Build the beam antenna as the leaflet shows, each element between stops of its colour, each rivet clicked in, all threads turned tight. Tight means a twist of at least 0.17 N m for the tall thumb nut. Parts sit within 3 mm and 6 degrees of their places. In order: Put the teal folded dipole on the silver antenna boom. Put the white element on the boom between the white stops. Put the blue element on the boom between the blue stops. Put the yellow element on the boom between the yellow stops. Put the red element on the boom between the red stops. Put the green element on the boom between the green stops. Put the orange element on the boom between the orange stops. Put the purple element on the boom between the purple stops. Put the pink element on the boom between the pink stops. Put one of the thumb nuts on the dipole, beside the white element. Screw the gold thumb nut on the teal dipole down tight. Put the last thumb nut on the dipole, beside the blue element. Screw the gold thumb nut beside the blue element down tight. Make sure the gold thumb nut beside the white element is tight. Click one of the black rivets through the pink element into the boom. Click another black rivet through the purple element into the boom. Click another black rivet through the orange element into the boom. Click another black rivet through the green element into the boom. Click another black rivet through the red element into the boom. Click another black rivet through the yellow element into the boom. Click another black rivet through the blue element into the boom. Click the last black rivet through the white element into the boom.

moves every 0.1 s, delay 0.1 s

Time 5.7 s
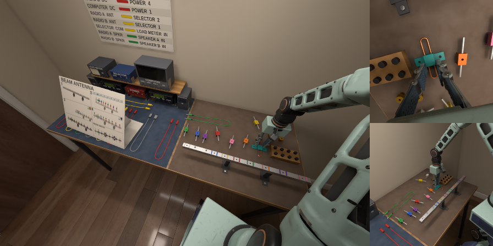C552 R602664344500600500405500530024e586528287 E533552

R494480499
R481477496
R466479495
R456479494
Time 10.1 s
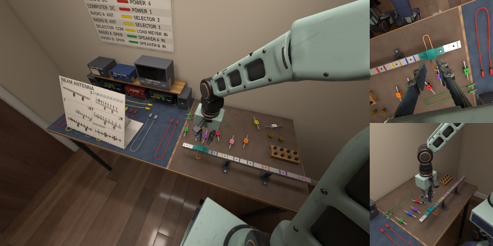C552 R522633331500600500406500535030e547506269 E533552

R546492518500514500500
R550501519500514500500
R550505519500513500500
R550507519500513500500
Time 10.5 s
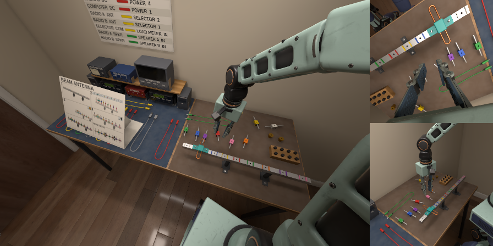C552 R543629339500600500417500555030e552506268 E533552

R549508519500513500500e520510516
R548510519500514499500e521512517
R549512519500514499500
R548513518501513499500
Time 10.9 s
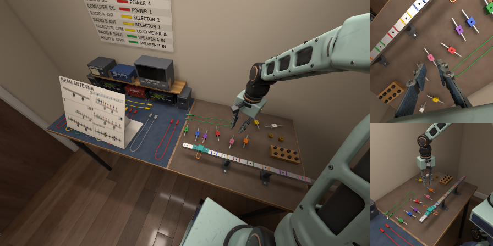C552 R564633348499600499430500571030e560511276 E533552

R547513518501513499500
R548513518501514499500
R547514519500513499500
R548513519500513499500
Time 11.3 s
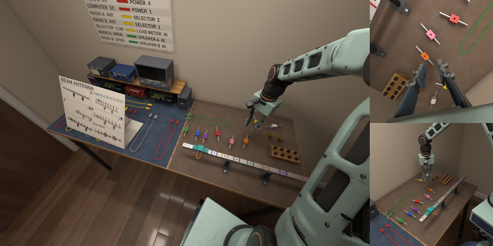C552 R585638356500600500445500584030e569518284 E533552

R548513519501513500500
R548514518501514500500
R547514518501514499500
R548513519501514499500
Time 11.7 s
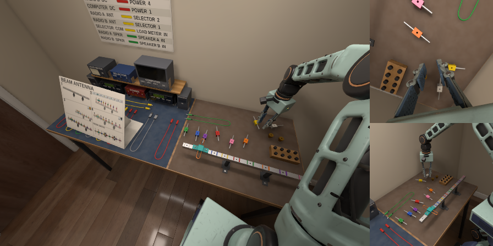C552 R603643363499600500461500592030e578529292 E533552

R547513519501513499500
R547513518501513499500
R543513517501512499500
R534509513500509499500
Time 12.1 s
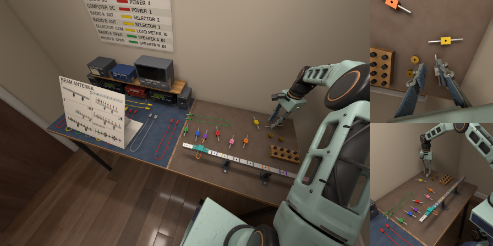C552 R626650372500600500483500598030e587544300 E533552

R522506509500506500500
R510503505501503499500
R503501501501501499500
hold
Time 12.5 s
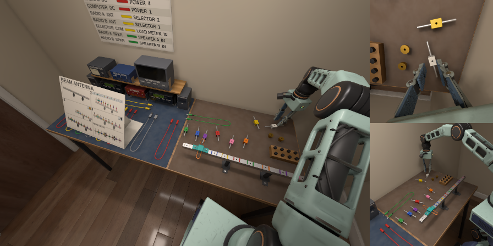C552 R634652375500600500491500600030e591555304 E533552

hold
R500508501
R499515502
R499519502
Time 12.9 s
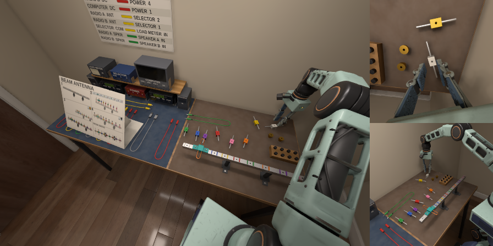C552 R634653376500600500491500600030e592555304 E533552

R500517502
R500515501
R500512500
R500506500
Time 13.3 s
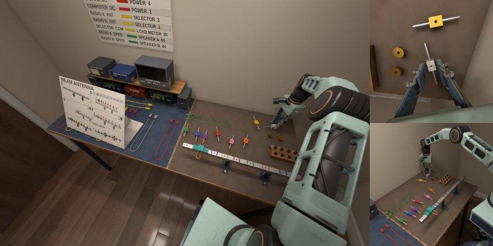C552 R634662376500600500491500600030e592560306 E533552

hold
hold
R500500500500500500481
hold
hold
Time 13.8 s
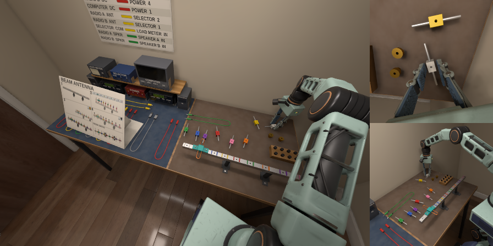C552 R634662376500600500491500600028e592560306 E533552

hold
hold
hold
hold
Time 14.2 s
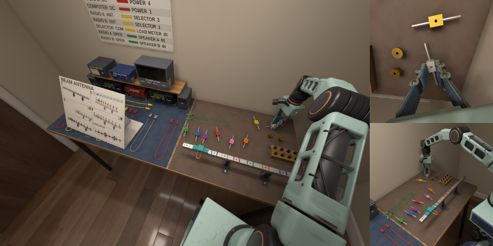C552 R634662376500600500491500600019e592560306 E533552

hold
R498490499
R494481498500499500500
R480480493500495500500
R466486489500491500500
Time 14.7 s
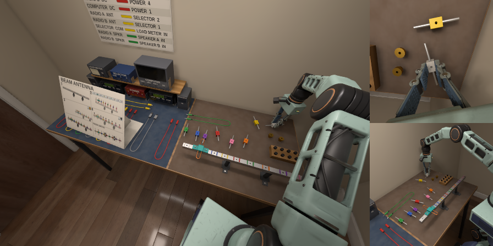C552 R633658376500600500490500600018e591557305 E533552

R455486485500489500500
R450485483499488501500e481461484
R449486483499487501500e482466484
R450487483499487501500
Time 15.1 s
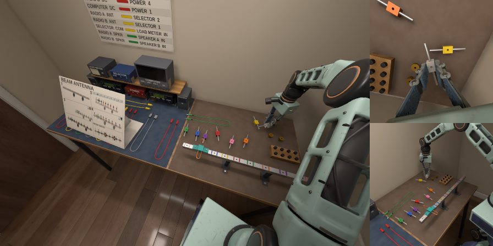C552 R615652370501600501475499597018e583539299 E533552

R449486483499487501500
R447485483499486500500
R448486483499487500500
R448486483499487501500
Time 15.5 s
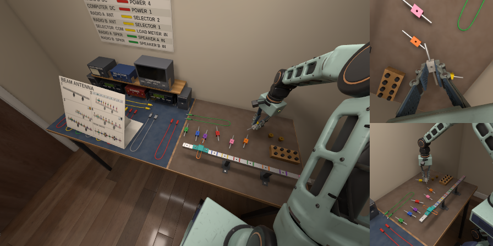C552 R593646362501600501456499590018e573526292 E533552

R448486482499487501500
R449486482499487501500
R449486484499487501500
R448485484499486501500
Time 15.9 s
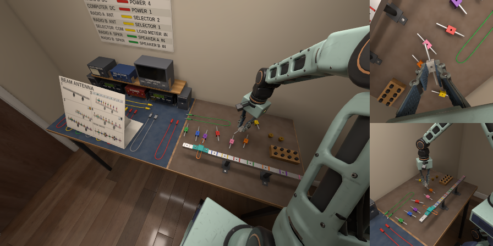C552 R571640354500600501439500579018e564517284 E533552

R448486483500487500500
R448487483500487500500
R447488482499487501500
R447489482499487501500
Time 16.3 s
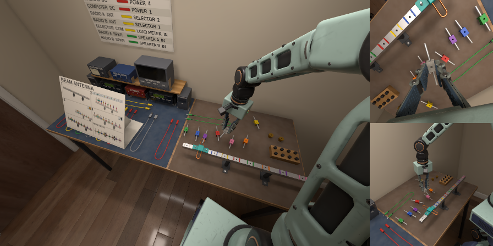C552 R548634347501600501424500565018e555510277 E533552

R448492483500487501500
R446496483500486501500
R447501483499487500500
R449506483499488500500
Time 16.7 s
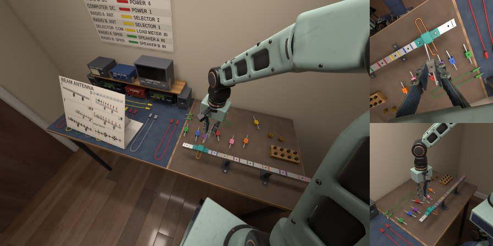C552 R528630340500600501414500551018e548507272 E533552

R454508485500489501500
R460509487500490501500
R476511492500494501500
R489512497500497501500
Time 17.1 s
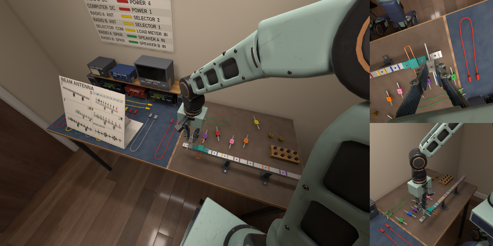C552 R505633332500600500406500533018e542508274 E533552

R498507500
R500502500
hold
hold
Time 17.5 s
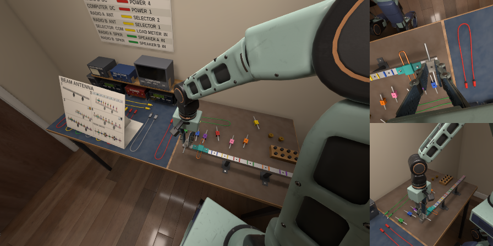C552 R502637331499600500405500531018e541509276 E533552

R500505500
R500510499e502504507
R500510500
R501507500
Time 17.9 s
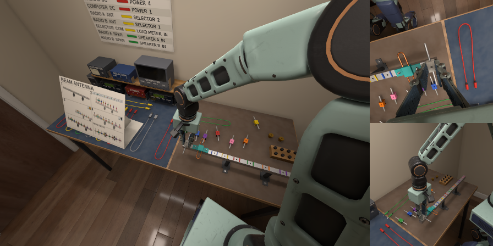C552 R502639331499600500405500531018e541510277 E533552

R501506500
R500506500
hold
R500501500
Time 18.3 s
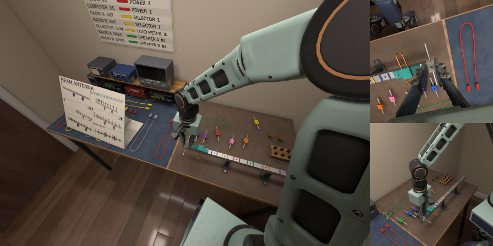C552 R502642331500600500405500531018e541511279 E533552

hold
hold
R500501500500500500510
R500501500500500500508
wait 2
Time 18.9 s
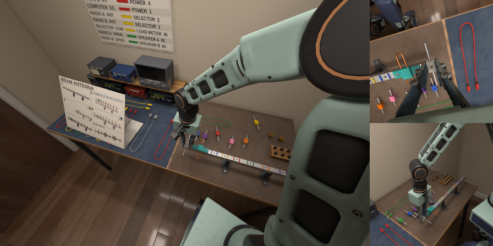C552 R502642331500600500405500531021e541511279 E533552

R500496501
R501489501
R504484507500499500500
R509485517
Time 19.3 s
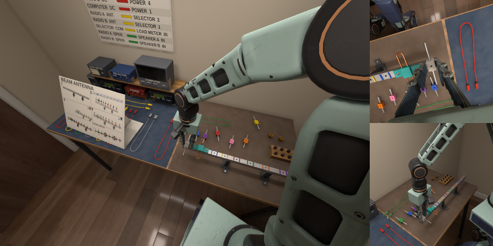C552 R503640331500600500405500531027e541511278 E533552

R515490527500499500503
R519494535500498500500
R520504537500498500500
R520519537500498499500
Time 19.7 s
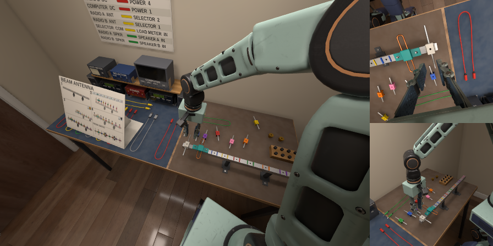C552 R508635342499600500404499529030e544512281 E533552

R518531533500498499500
R515536529501497500500
R512533522501498500500
R508525515501499500500
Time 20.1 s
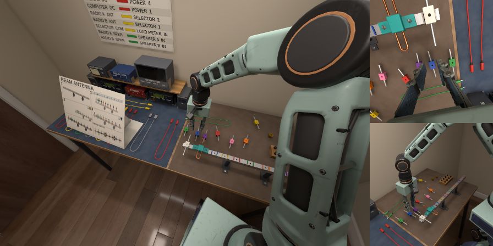C552 R515644355500600499403500526030e547522295 E533552

R503515509501499500500
R501506503
hold
hold
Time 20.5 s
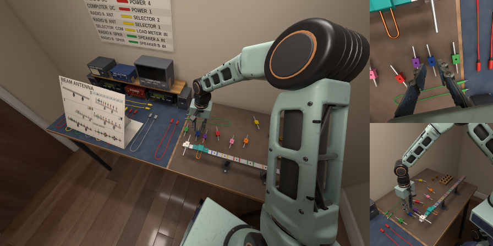C552 R518654361500600500403500524030e548527300 E533552

hold
R499510500
R499519500
R499522501
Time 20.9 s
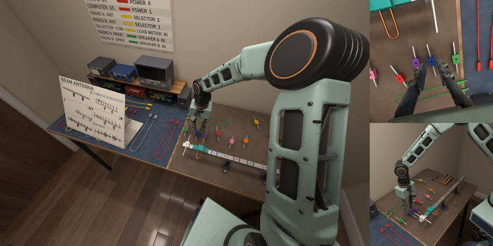C552 R518655361500600500403500524030e547528301 E533552

R500516501
R500508500
hold
hold
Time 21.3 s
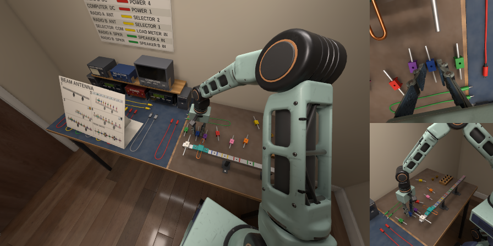C552 R518662361500600500403500524030e546531304 E533552

R500500500500500500481
hold
hold
hold
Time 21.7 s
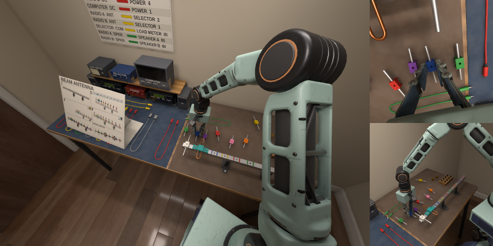C552 R518662361500600500403500524019e546531304 E533552

hold
hold
hold
hold
R500488499
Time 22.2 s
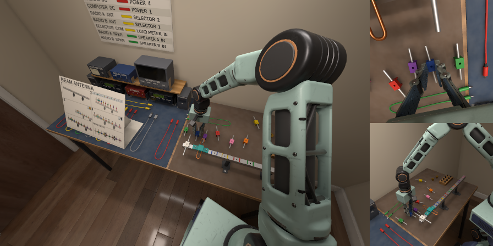C552 R518662361500600500403500524018e546531304 E533552

R501474497
R504460490500501500500e508476477
R506454483500502500500e509472470
R508452481
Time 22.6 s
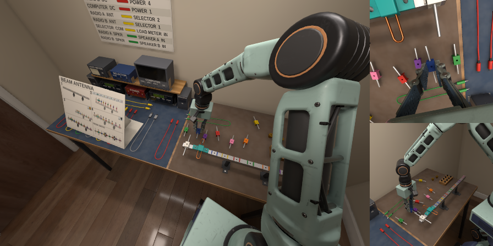C552 R519650358500600501403500525018e548525298 E533552

R507459482499501500500
R506474486
R505487487499501500500
R508496479499501500500
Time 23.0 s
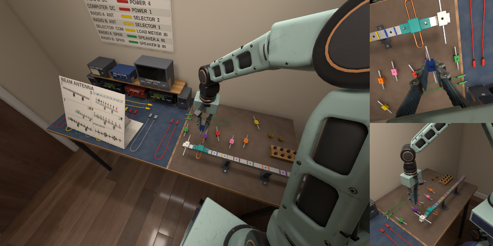C552 R522635351500600501404499526018e550515285 E533552

R513499466499502500500
R518500456
R520500451500502500500
R518500454
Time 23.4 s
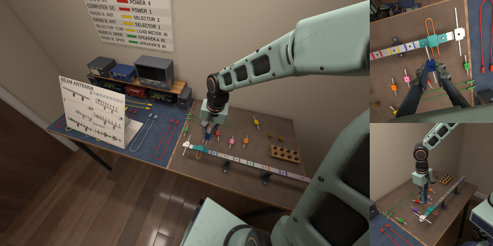C552 R527634338500600501404499528018e551508274 E533552

R515500461499501500500
R510505474
R504508488
R501507497
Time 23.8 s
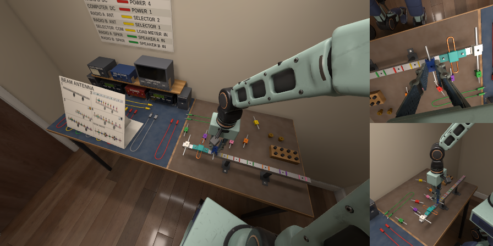C552 R534635321499600501405499530018e549503260 E533552

hold
R500500500
hold
R500501500
R500505501
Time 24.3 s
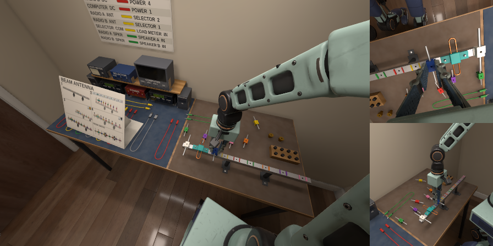C552 R534636321500600500405500530018e550504261 E533552

R500509501
R500509501
R500507500
R500506500
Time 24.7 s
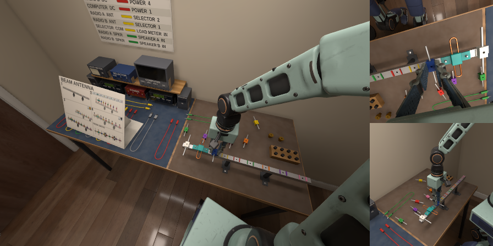C552 R534640321500600500405500530018e550505264 E533552

R501506500
hold
R500501500
hold
hold
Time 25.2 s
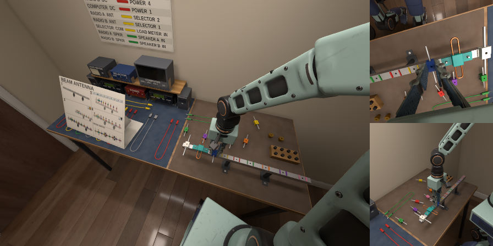C552 R534641321500600500405500530018e551505265 E533552

R500501500500500500510
R500501500500500500508
hold
hold
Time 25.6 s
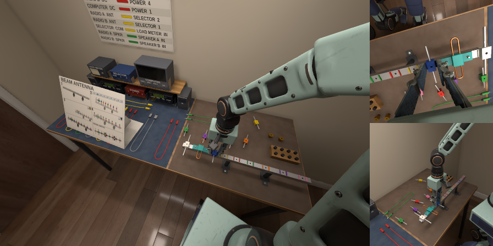C552 R534642321500600500405499530027e551505265 E533552

R500496500
R501488501
R505482508500499499503
R512481518500498500500
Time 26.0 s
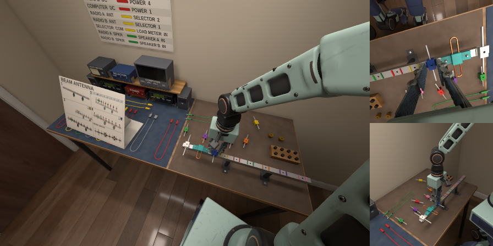C552 R535638321500600500405500530027e550505264 E533552

R521485527500497500500
R531489532500496500500
R536493534500495500500
R540496535500495500500
